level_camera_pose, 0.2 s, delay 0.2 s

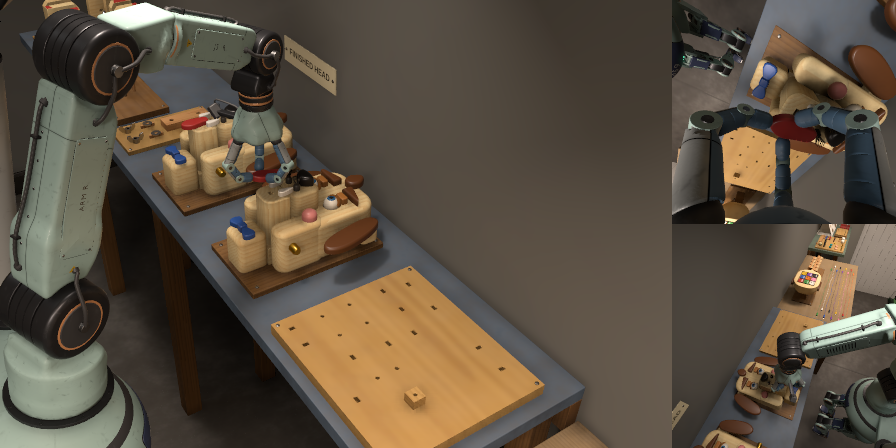R -126 780 1199, 0 100 -1, 84 0 54, 29, tips 0 -22 132, 20 10 133, -20 10 133. Base. Camera 957, 1 59 80, 100 -2 0
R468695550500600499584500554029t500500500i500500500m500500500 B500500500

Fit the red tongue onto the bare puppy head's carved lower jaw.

R469702549500600497585501552014t500502499i483498490m517498490
